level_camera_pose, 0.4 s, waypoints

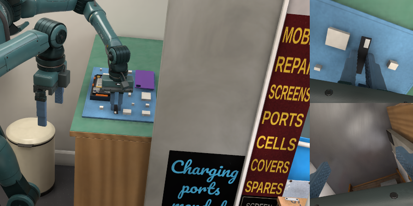R -204 618 1033, 0 100 0, 16 0 99, 110. L -57 860 1498, 0 100 0, -99 0 -11, 15. Base. Camera 880, 5 48 87, 99 -10 0
R449654508500600500516500599110 L486715624500600500401500489015 B500500500

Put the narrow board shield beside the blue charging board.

R449655508 L486709625500600500400500491010
